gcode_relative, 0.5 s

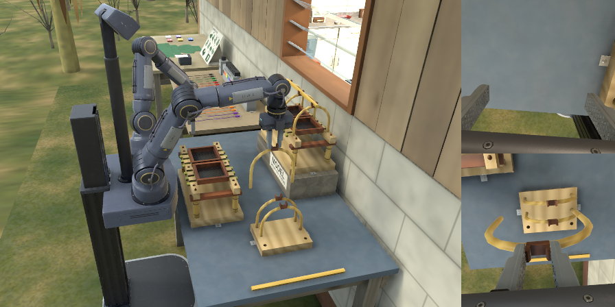R 515 -316 424, 0 0 -100, 100 0 0, 27. L 311 383 186, -1 -1 -100, 1 -100 1, 110. Base. Camera 53 -1481 1093, 22 84 -50, 97 -24 1

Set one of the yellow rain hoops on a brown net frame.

T1 G91 G1 X-42.6 Y106.2 Z17.0 A0.1 B0.0 C-0.3 S0.4
T2 G91 G1 X-0.9 Y13.8 Z-12.2
